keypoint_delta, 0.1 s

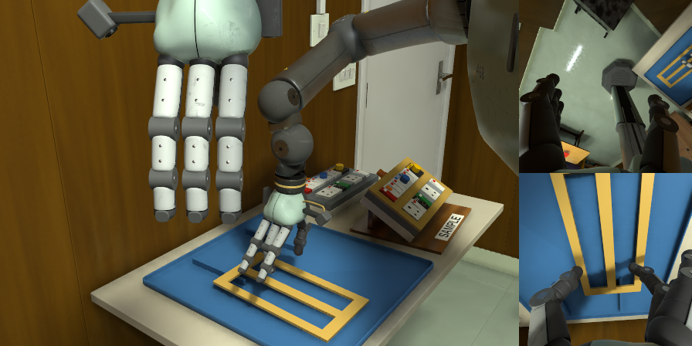R 39 514 899, -5 100 3, -64 -1 -77, 69, tips 0 -44 145, 23 103 129, 0 43 147, -23 101 131. L -37 142 401, 0 100 0, 12 0 99, 126, tips 0 76 145, 23 -74 147, 0 -74 147, -23 -74 147. Base. Camera 598, -1 35 94, 100 2 0

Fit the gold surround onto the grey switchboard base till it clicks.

R497506493501500503499499493t500499500i500500500m500500500r500503497 L500500500 B500500500
